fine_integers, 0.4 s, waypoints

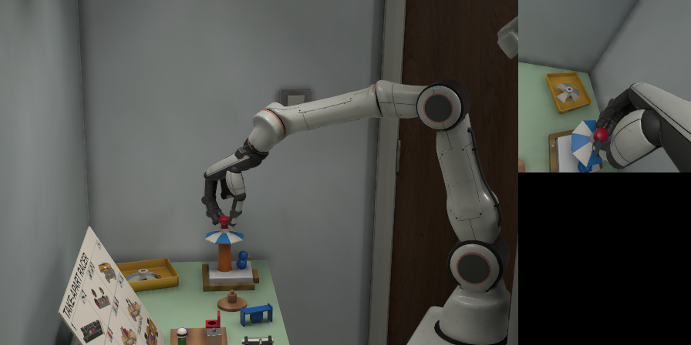R 700 -2 931, -1 2 -100, 98 -18 -1, 20, tips 21 45 176, 34 87 178, 8 85 178, -14 57 85, -30 57 77. Camera -198 1708 1581, 41 -87 -26, -90 -43 1
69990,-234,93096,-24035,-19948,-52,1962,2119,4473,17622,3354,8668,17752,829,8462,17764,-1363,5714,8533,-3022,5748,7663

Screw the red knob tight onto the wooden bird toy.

69959,-244,93098,-27932,-14153,98,487,2322,6725,16921,3169,7631,17437,796,7301,17281,-1460,5887,8034,-3038,5905,7207
